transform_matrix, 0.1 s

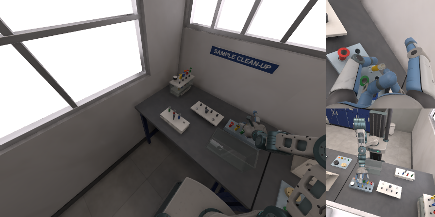R 685 50 97, 80 22 -56, 26 -96 0, 30, tips 0 -24 157, 94 0 158, 0 24 157, 24 0 98. Base. Camera -2 215 733, 49 44 -76, 67 -74 0
matrix: 0.538 0.264 0.800 0.685 0.151 -0.964 0.217 0.050 0.829 0.004 -0.559 0.097; gripper: 0.030; thumb: 0.000 -0.024 0.157; index: 0.094 0.000 0.158; middle: 0.000 0.024 0.157; ring: 0.024 0.000 0.098
base: 0.000 0.000 0.000

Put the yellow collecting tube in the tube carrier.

matrix: 0.538 0.264 0.800 0.685 0.151 -0.964 0.217 0.050 0.829 0.004 -0.559 0.098; gripper: 0.017; thumb: 0.000 -0.013 0.157; index: 0.093 0.000 0.157; middle: 0.000 0.013 0.157; ring: 0.023 0.000 0.098
